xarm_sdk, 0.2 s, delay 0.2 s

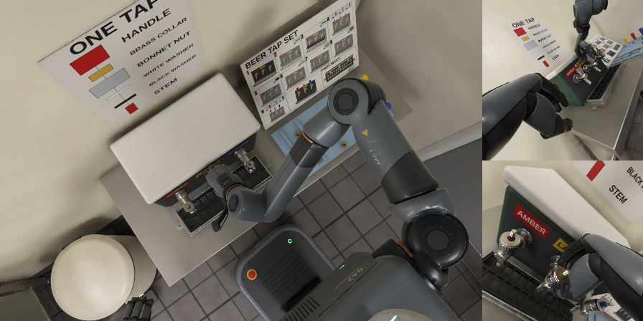R 470 -3 986, 1 0 -100, 100 -7 1, 34, tips 16 20 123, 26 70 124, 6 70 125, -14 42 56. L 330 370 976, 37 -39 -84, -60 59 -54, 22, tips 17 -27 123, 25 -66 124, 6 -66 125, -14 -66 121. Base. Camera 316 44 2107, 15 -12 -98, -64 -76 0
right.set_servo_cartesian([470.1, -2.6, 986.5, 179.2, 0.2, 86.2])
right.set_gripper_position(300)
right.move_thumb(16.2, 19.6, 123.3)
right.move_index(25.7, 70.4, 124.4)
right.move_middle(5.6, 69.8, 124.9)
right.move_ring(-13.5, 42.3, 56.2)
left.set_servo_cartesian([330.0, 370.2, 976.0, -147.6, -0.9, -134.9])
left.set_gripper_position(195)
left.move_thumb(16.5, -27.4, 123.2)
left.move_index(25.2, -65.9, 124.5)
left.move_middle(5.6, -65.8, 124.9)
left.move_ring(-14.3, -66.2, 121.0)
base.move(0.0, 0.0, 0.0)

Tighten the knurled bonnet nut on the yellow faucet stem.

right.set_servo_cartesian([468.5, -0.8, 986.2, 179.7, 0.1, 138.3])
right.set_gripper_position(293)
right.move_thumb(16.2, 21.2, 123.3)
right.move_index(25.3, 69.9, 124.4)
right.move_middle(5.6, 70.9, 124.8)
right.move_ring(-13.5, 40.9, 61.4)
left.set_servo_cartesian([330.1, 370.9, 976.0, -147.6, -0.9, -134.8])
left.set_gripper_position(196)
left.move_thumb(16.8, -26.8, 122.9)
left.move_index(24.8, -66.0, 124.4)
left.move_middle(5.6, -65.6, 124.7)
left.move_ring(-14.0, -65.9, 121.0)
